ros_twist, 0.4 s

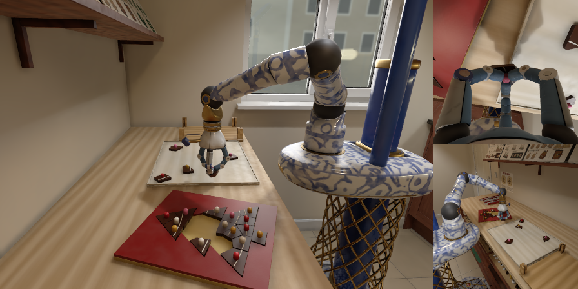R 486 96 64, -1 0 -100, -23 -97 0, 9, tips 0 -12 132, 12 6 132, -11 6 131. Base. Camera 525 908 435, -6 -95 -32, -100 6 2

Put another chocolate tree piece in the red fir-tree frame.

twist: {linear: {x: 0.061, y: 0.258, z: -0.001}, angular: {x: 0.00, y: -0.01, z: 0.20}}
gripper: {position: 0.000}
thumb: {thumb_x: 0.000, thumb_y: 0.000, thumb_z: 0.000}
index: {index_x: 0.000, index_y: 0.000, index_z: 0.000}
middle: {middle_x: 0.000, middle_y: 0.000, middle_z: 0.000}
cmd_vel: {linear: {x: 0.000, y: 0.000}, angular: {z: 0.000}}
